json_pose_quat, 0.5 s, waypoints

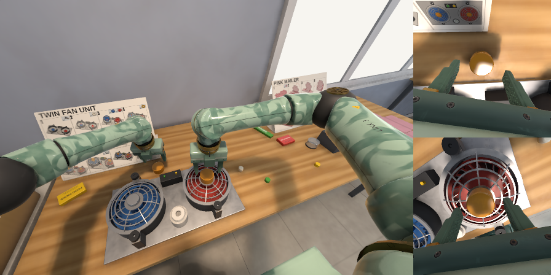R 434 -136 946, 2 0 -100, -26 -97 -1, 70. L 608 47 881, 19 -5 -98, -26 -97 -1, 74. Base. Camera 144 -28 1384, 70 -25 -67, -34 -94 0
{"right": {"position": [0.434, -0.136, 0.946], "rotation": [0.002, -0.992, 0.129, -0.010], "gripper": 0.070}, "left": {"position": [0.608, 0.047, 0.881], "rotation": [0.010, 0.986, -0.131, 0.098], "gripper": 0.074}, "base": [0.000, 0.000, 0.000]}

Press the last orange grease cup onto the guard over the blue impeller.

{"right": {"position": [0.455, -0.237, 0.968], "rotation": [0.001, -0.992, 0.129, -0.001], "gripper": 0.046}, "base": [0.000, 0.000, 0.001]}
